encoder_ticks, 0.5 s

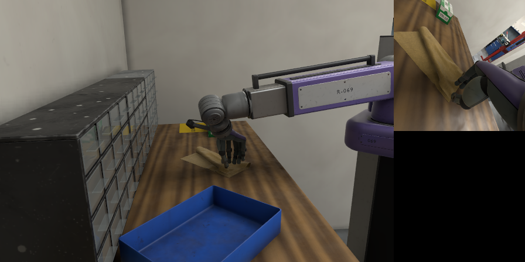R joints 42 83 78 -30 -108 124, 346 -401 47, -3 3 -100, -99 -17 3, 19, tips 15 31 122, 21 64 123, 4 65 123, -13 65 120, -28 66 108. Torso joints 673. Camera 1093 163 423, -70 -66 -28, -68 73 -3
2529,2992,78,1706,821,3464,19,15,31,122,21,64,123,4,65,123,-13,65,120,-28,66,108,673

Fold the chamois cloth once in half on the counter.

2575,3015,84,1689,855,3410,19,15,31,122,20,64,123,4,65,123,-13,65,120,-27,67,108,673
